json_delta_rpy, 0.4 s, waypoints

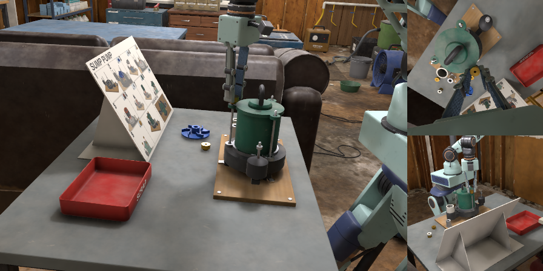R 400 -188 202, 0 -1 -100, 67 74 0, 25. Base. Camera 572 712 481, -10 -91 -40, -99 9 5

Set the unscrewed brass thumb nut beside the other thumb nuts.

{"arm": {"rotation": {"roll": 0.0, "pitch": 0.0, "yaw": 24.8}, "grip": 0.10}, "base": {"forward": -0.1, "left": 0.1, "turn_left": 0.0}}
